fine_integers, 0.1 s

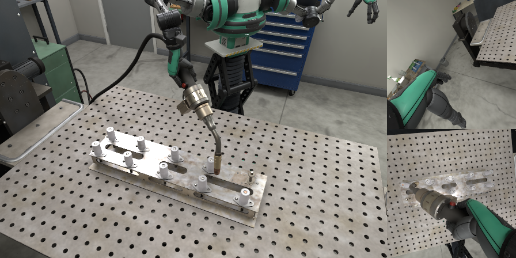R 412 -537 423, 18 71 -68, -8 -67 -73, 5, tips 21 47 120, 18 79 124, 4 56 124, -12 61 121, -28 65 109. L 368 465 459, 0 0 -100, -100 0 0, 96, tips 15 12 123, 21 -106 124, 4 -106 125, -13 -107 122, -28 -104 102. Base. Camera 1150 -982 916, -66 39 -64, 51 86 0
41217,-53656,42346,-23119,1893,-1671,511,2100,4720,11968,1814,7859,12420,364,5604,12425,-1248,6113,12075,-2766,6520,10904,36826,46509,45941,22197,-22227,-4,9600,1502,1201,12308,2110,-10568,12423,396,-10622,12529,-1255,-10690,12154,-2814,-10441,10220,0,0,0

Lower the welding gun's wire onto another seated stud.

38133,-55204,42097,-23226,1949,-1906,0,2045,6849,10708,1995,5962,12134,434,4624,12048,-1248,6130,12082,-2769,6526,10903,36800,46768,45846,22198,-22224,14,9600,1502,1201,12308,2111,-10568,12423,396,-10622,12529,-1255,-10690,12154,-2814,-10441,10220,0,0,0
